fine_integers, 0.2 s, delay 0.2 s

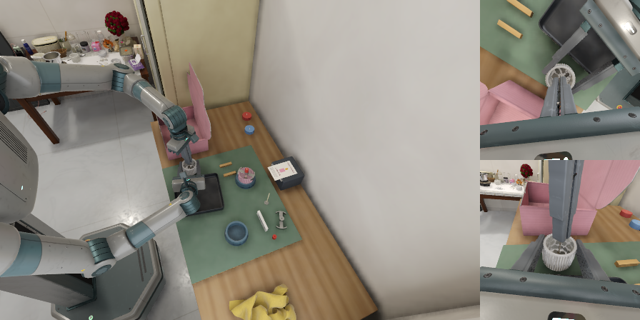R 576 129 54, 22 91 -35, 97 -24 0, 65. L 575 127 86, 8 -5 -100, -76 -65 -3, 3. Base. Camera 488 -554 989, 27 54 -80, 93 -37 6
57636,12918,5366,-16727,-13134,-11600,6458,57484,12747,8604,28407,-13024,1474,345,0,0,0

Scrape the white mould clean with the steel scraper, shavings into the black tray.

57612,12850,5176,-16753,-13162,-11555,5562,58327,13498,8282,28799,-13174,1717,0,8,2,4
